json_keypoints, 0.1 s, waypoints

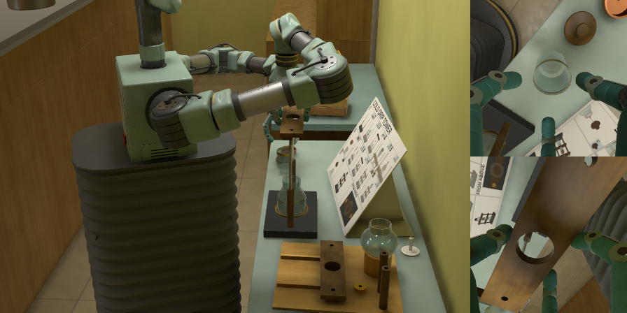R 372 -43 321, -1 -1 -100, -94 35 0, 64, tips 0 -52 147, 30 18 145, -28 18 145. L 456 237 134, -1 -1 -100, 60 80 -1, 69, tips 0 43 146, 37 -21 146, -36 -21 146. Base. Camera -118 -1537 933, 20 88 -42, 97 -24 -4
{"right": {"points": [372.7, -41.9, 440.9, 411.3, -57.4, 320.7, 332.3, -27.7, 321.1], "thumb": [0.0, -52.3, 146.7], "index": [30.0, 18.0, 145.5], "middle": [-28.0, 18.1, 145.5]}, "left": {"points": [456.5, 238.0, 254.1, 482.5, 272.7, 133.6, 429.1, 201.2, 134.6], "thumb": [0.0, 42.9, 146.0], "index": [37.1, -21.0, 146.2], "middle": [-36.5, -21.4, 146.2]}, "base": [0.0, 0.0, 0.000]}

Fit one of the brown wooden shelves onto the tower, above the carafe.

{"right": {"points": [373.0, -40.6, 439.1, 404.7, -52.8, 319.0, 340.2, -28.5, 319.3], "thumb": [0.0, -32.1, 144.4], "index": [29.5, 7.7, 143.8], "middle": [-25.1, 4.1, 142.2]}, "left": {"points": [461.4, 243.0, 235.1, 488.5, 278.2, 114.8, 434.6, 206.2, 115.3], "thumb": [0.0, 43.1, 146.1], "index": [37.5, -21.1, 146.2], "middle": [-36.7, -21.7, 146.2]}, "base": [-0.1, -0.1, 0.000]}
